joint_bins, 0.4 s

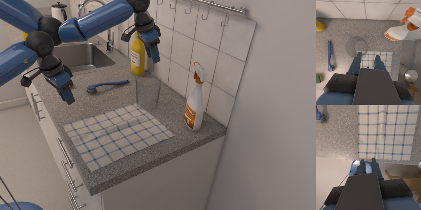R joints -46 28 89 6 -101 -10, 454 206 165, 12 27 -96, 86 -52 -4, 21. L joints 15 50 67 -12 -100 18, 711 431 276, 23 28 -93, 61 -79 -9, 40. Torso joints 819. Camera 878 -470 631, -12 84 -53, 98 19 7

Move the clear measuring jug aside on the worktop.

122 126 129 129 132 120 56 131 129 128 126 130 133 110 128
